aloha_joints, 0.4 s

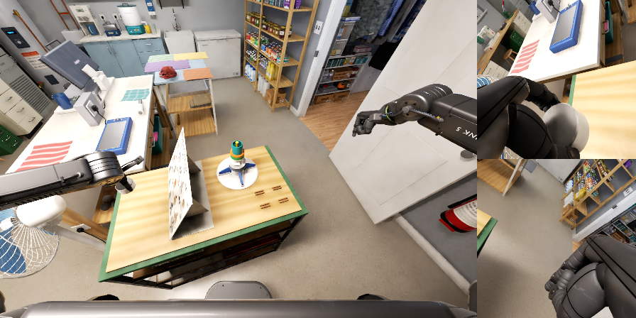R joints 106 72 -107 91 -99 53 -157, 574 -419 389, 0 0 -100, 100 0 0, 0, tips 18 37 67, 14 40 105, 5 37 62, -9 34 56, -19 32 50. L joints 105 78 -126 123 44 -81 111, 436 401 276, 0 0 -100, -57 -82 0, 48, tips 13 -10 105, 20 -70 105, 5 -70 105, -9 -35 47, -18 -35 43. Torso joints 941. Base. Head 0 49. Camera 132 0 759, 66 0 -75, 0 -100 0
[1.826, 1.359, -2.201, 2.152, 0.762, -1.412, 1.935, 0.59, 0.013, -0.010, 0.105, 0.020, -0.070, 0.105, 0.005, -0.070, 0.105, -0.009, -0.035, 0.047, -0.018, -0.035, 0.043, 1.847, 1.262, -1.872, 1.589, -1.723, 0.921, -2.744, 0.00, 0.018, 0.037, 0.067, 0.014, 0.040, 0.105, 0.005, 0.037, 0.062, -0.009, 0.034, 0.056, -0.019, 0.032, 0.050, 0.941, 0.000, 0.000, 0.000, -0.002, 0.848]

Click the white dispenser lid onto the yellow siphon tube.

[2.061, 1.097, -2.266, 2.051, 0.998, -1.384, 1.844, 0.41, 0.015, -0.044, 0.095, 0.018, -0.052, 0.102, 0.005, -0.051, 0.100, -0.009, -0.036, 0.047, -0.018, -0.035, 0.043, 1.826, 1.264, -1.843, 1.588, -1.727, 0.928, -2.747, 0.00, 0.018, 0.037, 0.067, 0.014, 0.040, 0.105, 0.005, 0.036, 0.063, -0.009, 0.034, 0.056, -0.018, 0.032, 0.050, 0.941, 0.000, 0.000, 0.000, 0.000, 0.848]
